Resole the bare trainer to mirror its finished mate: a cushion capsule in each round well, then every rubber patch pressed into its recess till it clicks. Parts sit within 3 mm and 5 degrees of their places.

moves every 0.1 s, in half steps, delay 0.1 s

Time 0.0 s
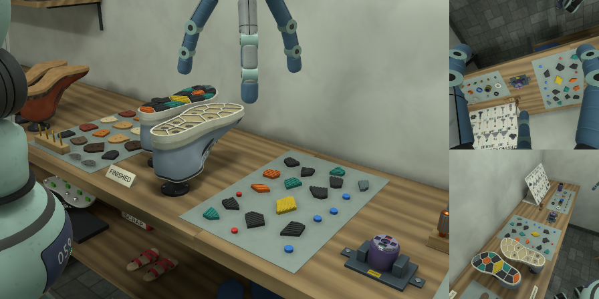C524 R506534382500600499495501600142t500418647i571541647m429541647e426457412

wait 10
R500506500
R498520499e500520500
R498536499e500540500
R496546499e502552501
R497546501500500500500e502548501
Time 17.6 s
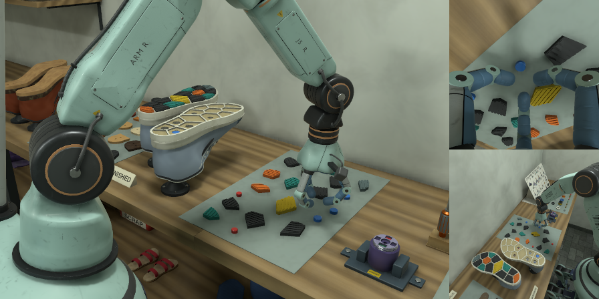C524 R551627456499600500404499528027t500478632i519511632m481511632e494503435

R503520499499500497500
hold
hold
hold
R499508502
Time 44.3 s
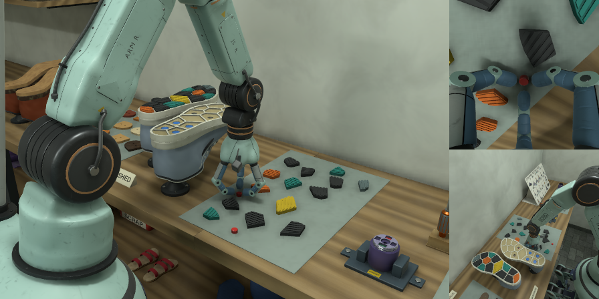C524 R510634483500600500419500559023t500481632i517510632m483510632e478499447

hold
hold
Rt500505500i496498500m504498500
hold
hold
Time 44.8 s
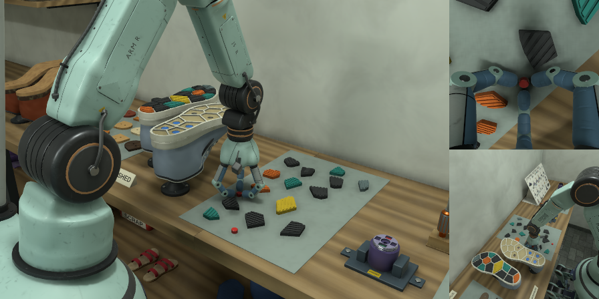C524 R510635483500600500419500559017t500484632i514509632m485508632e479499448

Rt500504500i496497500m504498500
Rm504498500
Rt500504500i496498500m504498500
Rt500504500i496498500m504498500
Rt500499500i499500500m500499500
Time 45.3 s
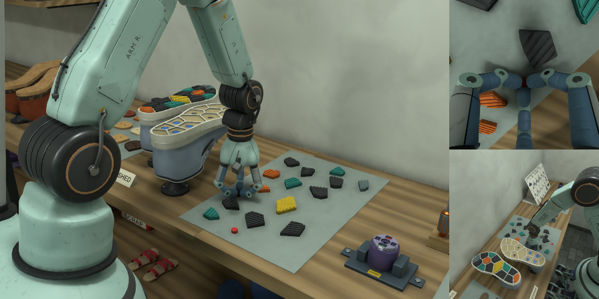C524 R510635483500600500419500559008t500489633i511506633m489506633e479499448

Rt500501498i497498497m503498497
Rt500503497i494496495m506496495
R500498500t500505497i493496495m507496495
R500488500
R500472500500496500500
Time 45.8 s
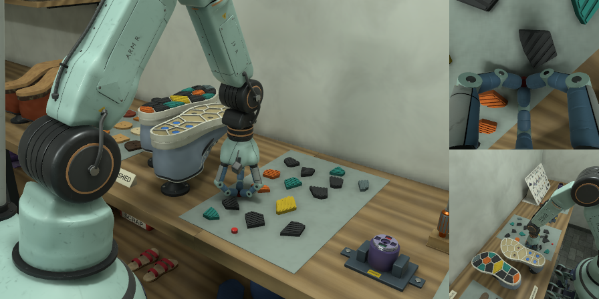C524 R510634483500600500419500559008t500488633i510506632m490506632e478498447

R498448503500492500500t500505496
R496424507500488500500
R489406512500486500500
R486400517499484502500
R479398527499484502500
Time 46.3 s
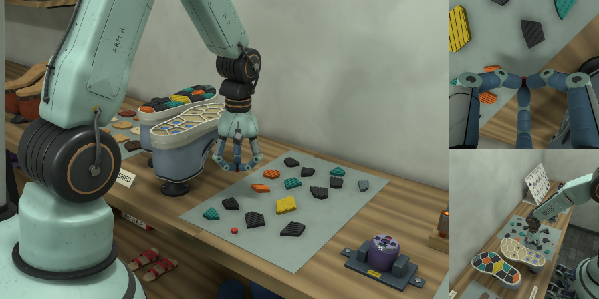C524 R508616485500600501414500551008t500488632i510506632m490506632e470491439

R473400537500486500500
R466410547500486500500
R456420557499486502500
R449436569499486502500
R441452576500486500500
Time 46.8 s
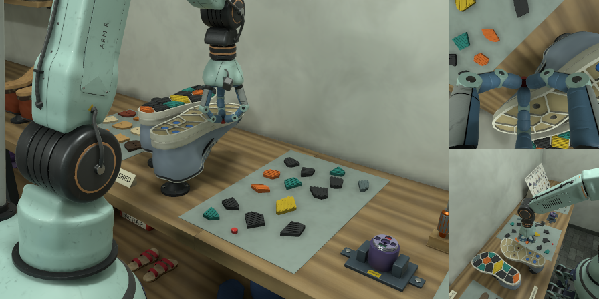C524 R498589499500600500407500537008t500488632i510506632m490506632e460486432

R438474581500486500500
R437492583502488501500
R448514566501492503500
R462528549
R479530527502498501500
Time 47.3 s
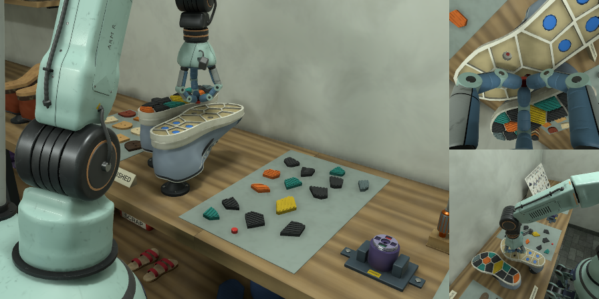C524 R483589518500600499404500529008t500488632i510506632m490506632e460490442

R492524512
R499514502
hold
hold
hold
R500510500
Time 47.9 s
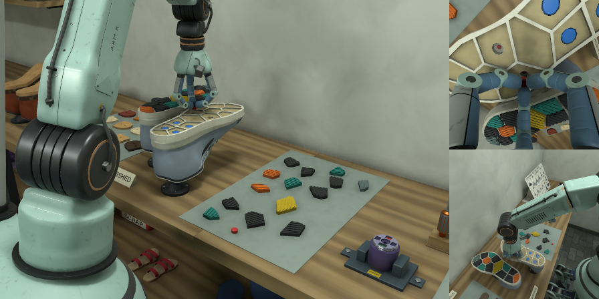C524 R482592520500600500404500528008t500488632i510506632m490506632e460491444

R500520500
R500520500
R500514500t500505497i494495495
R500508500
R500504500
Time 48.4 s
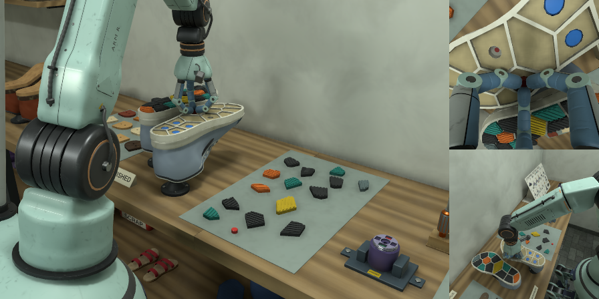C524 R482596520500600500404500528008t500488632i510506632m490506632e461491446

R500502500
hold
hold
Rt500503498i497498498m503498498
Rt500500499i499500500m501500500
Rt500498500i502501500m498501500
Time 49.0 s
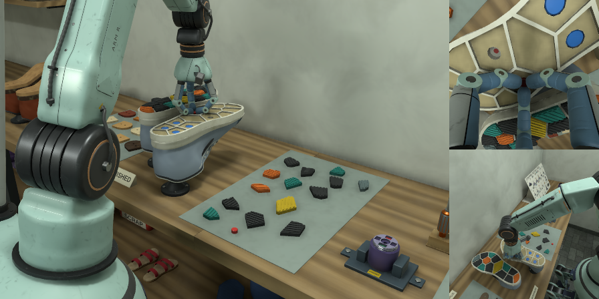C524 R482596520500600500404500528008t500487633i511506633m490506632e461491446

Rt500496500i504502500m496502500
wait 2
Rt500498501
Rm498501501
R500498500t500498501
R500492500m498501501
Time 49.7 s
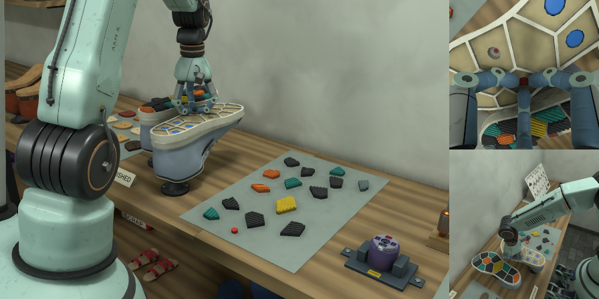C524 R482596520500600500404500528015t500484632i514507632m487507632e461491446

R502484497500502500500t500496500i503502500m496502500
R503476492500506500500m497502500
R508472474500510500500
R518472445500518500500
R527480417500524500500t500501500
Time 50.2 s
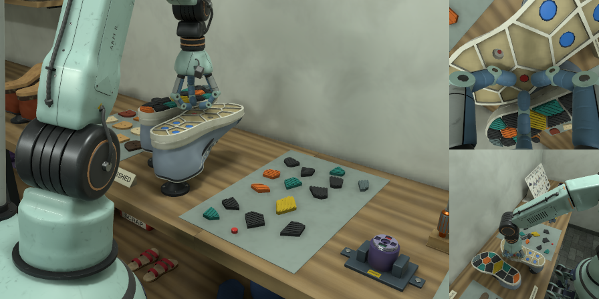C524 R483591517500600500405500532023t500480633i517509632m483510633e460489442

R533494397500524500500
R536510394497524501500
R538522390497526501500
R537530392498526499500
R534538393498524499500
